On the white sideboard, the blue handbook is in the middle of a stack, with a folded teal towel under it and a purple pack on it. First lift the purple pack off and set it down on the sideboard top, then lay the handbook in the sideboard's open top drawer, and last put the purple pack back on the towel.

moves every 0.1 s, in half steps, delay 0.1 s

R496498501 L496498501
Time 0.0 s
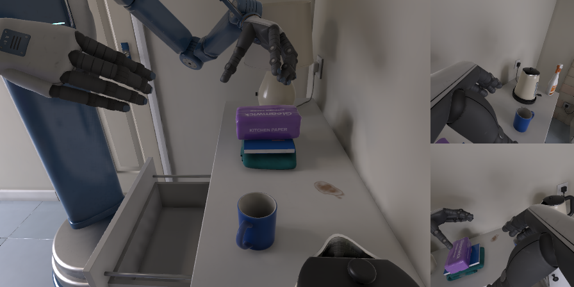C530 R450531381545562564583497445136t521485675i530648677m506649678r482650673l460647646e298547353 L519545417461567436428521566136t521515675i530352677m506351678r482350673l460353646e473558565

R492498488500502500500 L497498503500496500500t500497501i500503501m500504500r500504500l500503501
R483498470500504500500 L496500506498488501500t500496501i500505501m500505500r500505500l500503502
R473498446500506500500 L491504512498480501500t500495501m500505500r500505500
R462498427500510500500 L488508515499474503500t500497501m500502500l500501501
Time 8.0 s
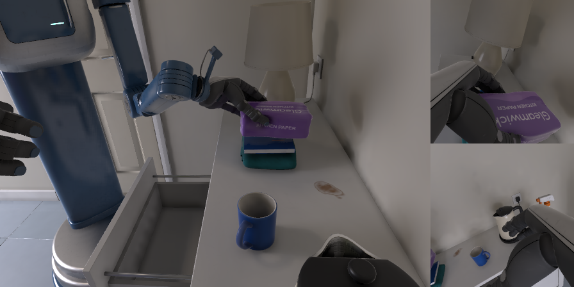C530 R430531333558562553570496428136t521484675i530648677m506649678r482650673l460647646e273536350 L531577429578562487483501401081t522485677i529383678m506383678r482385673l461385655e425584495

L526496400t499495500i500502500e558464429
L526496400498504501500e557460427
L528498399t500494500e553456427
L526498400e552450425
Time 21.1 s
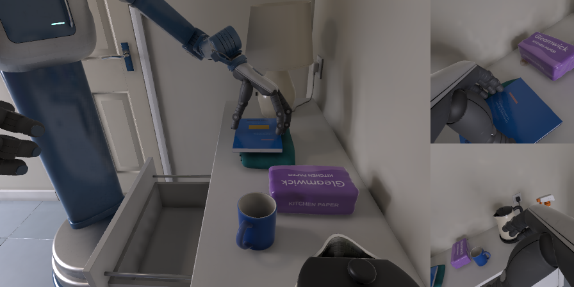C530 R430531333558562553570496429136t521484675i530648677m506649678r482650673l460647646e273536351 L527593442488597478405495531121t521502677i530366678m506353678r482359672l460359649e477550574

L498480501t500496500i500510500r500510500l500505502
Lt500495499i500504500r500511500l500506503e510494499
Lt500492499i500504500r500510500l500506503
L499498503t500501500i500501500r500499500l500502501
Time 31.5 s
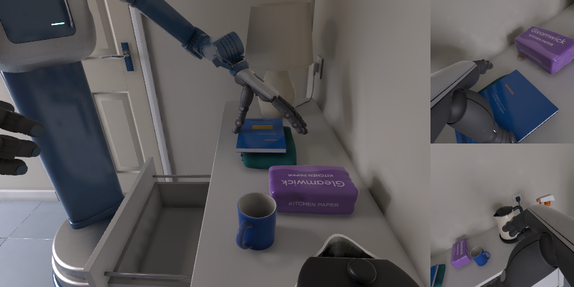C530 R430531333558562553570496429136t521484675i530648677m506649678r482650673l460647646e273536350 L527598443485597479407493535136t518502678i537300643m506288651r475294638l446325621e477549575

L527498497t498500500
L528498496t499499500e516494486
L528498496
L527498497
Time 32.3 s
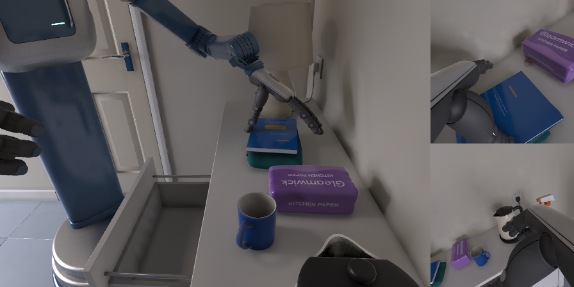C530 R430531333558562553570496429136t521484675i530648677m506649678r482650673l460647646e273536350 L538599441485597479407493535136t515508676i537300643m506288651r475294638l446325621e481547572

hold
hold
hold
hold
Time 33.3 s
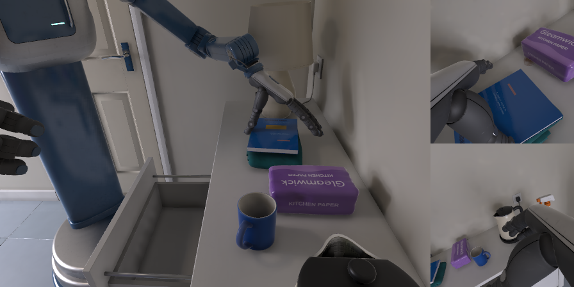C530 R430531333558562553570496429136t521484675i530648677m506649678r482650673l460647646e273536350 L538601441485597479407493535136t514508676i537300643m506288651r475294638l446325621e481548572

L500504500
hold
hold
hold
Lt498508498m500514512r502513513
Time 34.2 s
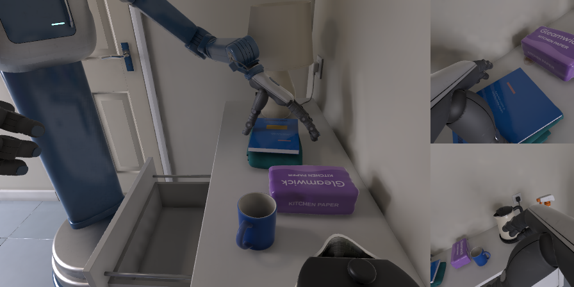C530 R430531333558562553570496429136t521484675i530648677m506649678r482650673l460647646e273536350 L538602441485597479407493535136t514516674i537300643m505305665r479309653l446325621e480549572

Lt505474505m497516509r490516510
Lt500496502m500517508r493516509
Lt500505499m501517507r497516508
Lt499507499m502517507r501516507
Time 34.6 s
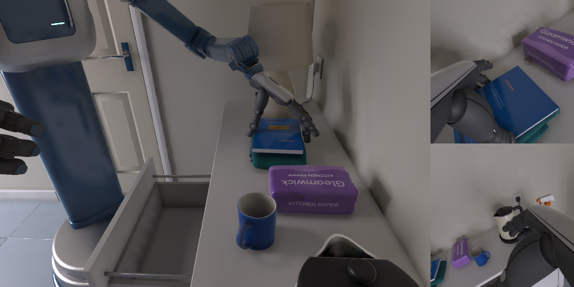C530 R430531333558562553570496429136t521484675i530648677m506649678r482650673l460647646e273536350 L538601441485597479406494535136t518503678i537300643m502323675r470331666l446325621e480549572

Lt498502499m501517506r501516506
Lt496500500m501517506r501517506
Lt495499499m500518505r501517505
Lt495498500m500518505r501517505
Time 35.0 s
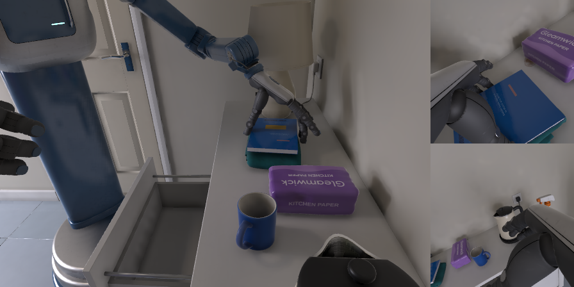C530 R430531333558562553570496429136t521484675i530648677m506649678r482650673l460647646e273536350 L538601441487597478406495535136t517514675i537300643m504337681r471345672l446325621e480549572

L495502504500500500500m500518504r502517504
L497502503
L499500503501500497500
hold
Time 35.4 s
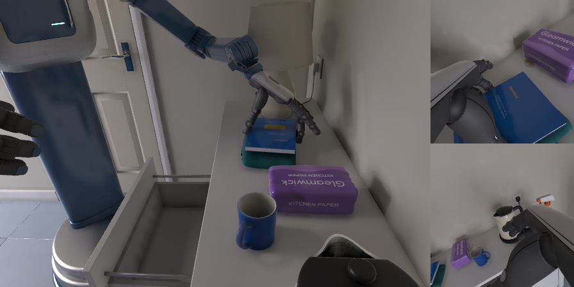C530 R430531333558562553570496429136t521484675i530648677m506649678r482650673l460647646e273536350 L539601441488597478406496535136t514517674i537300643m504350684r472357676l446325621e480549572

L498498501499500498500
Lm500518502r504517502
Lr504516502
L496500501t498491503m500515502r503514502
Lt497487504m500506501r502509501
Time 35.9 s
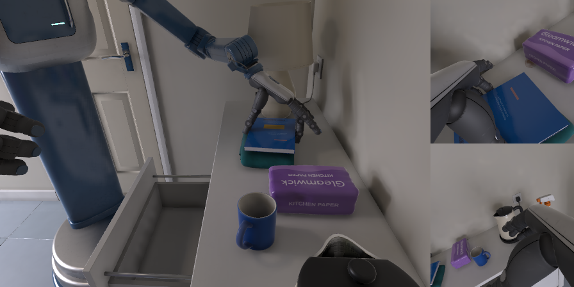C530 R430531333558562553570496429136t521484675i530648677m506649678r482650673l460647646e273536350 L539601441488597478406497535136t515521672i537300643m504359686r474363677l446325621e480549572

Lt494506497m500503501r501501501
Lt496493502m500482497r497483496
Lt497477506r496483496
Lt500465508m501482496r496484495
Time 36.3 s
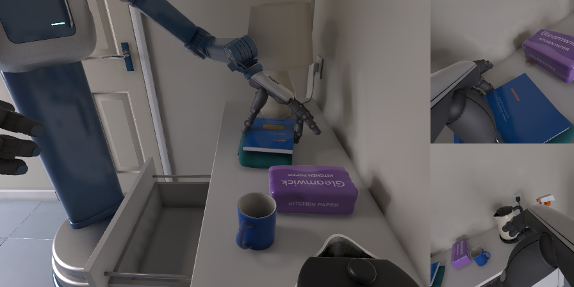C530 R430531333558562553570496429136t521484675i530648677m506649678r482650673l460647646e273536350 L539601441488597478406497535136t512524671i537300643m504357686r473360676l446325621e480549572

Lt501465507m500482494r497484494
Lt495478504m500483494r497484493
Lt495491502m500483493r498484492
Lt496494501m500483492r498485491
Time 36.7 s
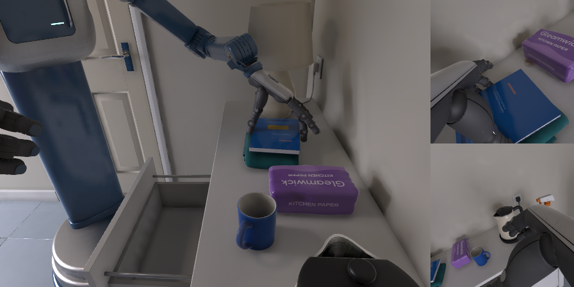C530 R430531333558562553570496429136t521484675i530648677m506649678r482650673l460647646e273536350 L538600441487597479406495535136t511501677i537300643m504329679r468335668l446325621e481548572

Lm500484491r498485491
Lm500487492r498486490
Lm500491494r498488491
Lm500494497r498491493
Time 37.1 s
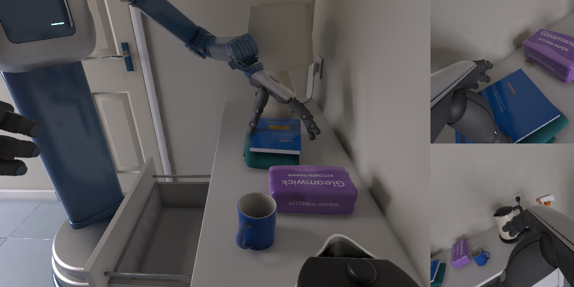C530 R430531333558562553570496429136t521484675i530648677m506649678r482650673l460647646e273536350 L538600441487597479406495535136t511502678i537300643m504309668r465315656l446325621e481548571

Lm500496498
Lm500496498r499496497
L499496503502500495500m500495496r500496496
L495486504510502492500m500495496r500496496
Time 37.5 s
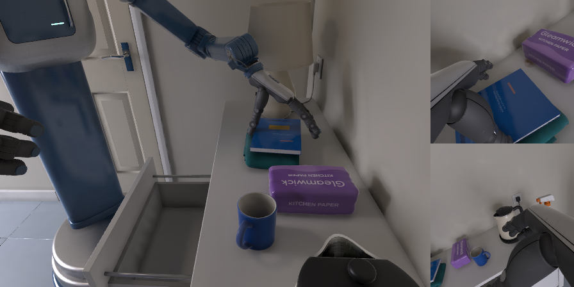C530 R430531333558562553570496429136t521484675i530648677m506649678r482650673l460647646e273536350 L538600441487597479406495535136t511502678i537300643m504301664r463305649l446325621e481548571

L492486503518504492500t497493500m500495496r500497497
L488494502527504493500t498493501m500497498r500499499
L485498501530504494500t499493501m500497498r500499500
L485500501528504495500t500494501m500496497r500499500
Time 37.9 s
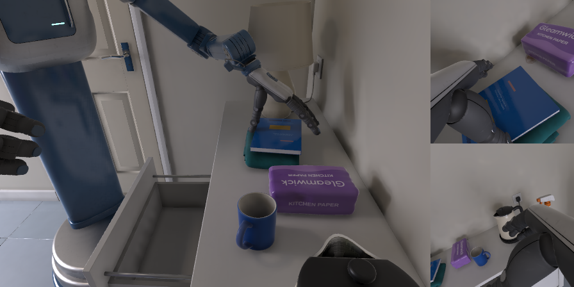C530 R430531333558562553570496429136t521484675i530648677m506649678r482650673l460647646e273536350 L537599442491599492407494535136t508494678i537300643m504295659r463301645l446325621e484548567

L490498501518502496500m500496496r502496496
Lm501494494r506495495
Lm502495495r508495495
R499498503 Lm502495494r507497497
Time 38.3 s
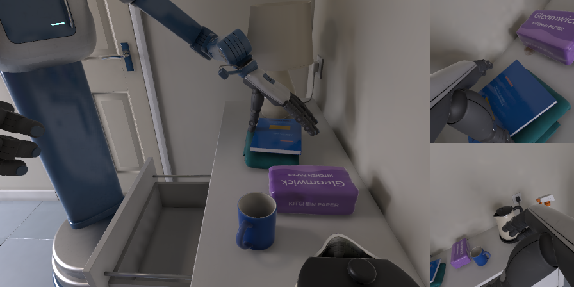C530 R430531333558562553570496429136t521484675i530648677m506649678r482650673l460647646e273536350 L536599443494600505407493535136t508489679i537300643m504289654r466297641l446325621e487548562

Lt512520498i498513512m501510508r508518516l504506508
Lt514519497i492563535m500568527r511560533l515531527
L498500501t511511497i493563532m500567522r508559529l514532526
Lt503497499i496543517m500551507r504540512l509526517
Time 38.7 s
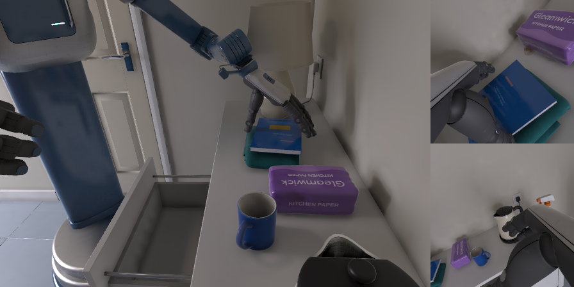C530 R430531333558562553570496429136t521484675i530648677m506649678r482650673l460647646e273536350 L536599443494600505407492536136t518504678i534323661m506311671r478321660l452335633e487548562

Lt501498501i499514504m500505499r501514502
Lt501493504i499511503m500498500r500502500
Lt501493503r500502500l500501501
Lt500490503i500511502m500501500l500501501
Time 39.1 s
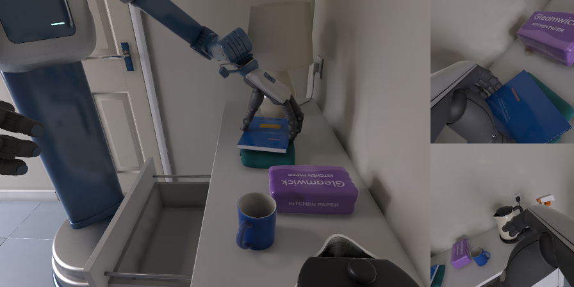C530 R430531333558562553570496429136t521484675i530648677m506649678r482650673l460647646e273536350 L536598443493600505407492536134t521512675i530357677m506355678r482359672l461361650e487548561

L495510504t500489503i500511502
Lt500487503i500512502m500502500r500503501
L495512504
L495514504t500486503i499512502
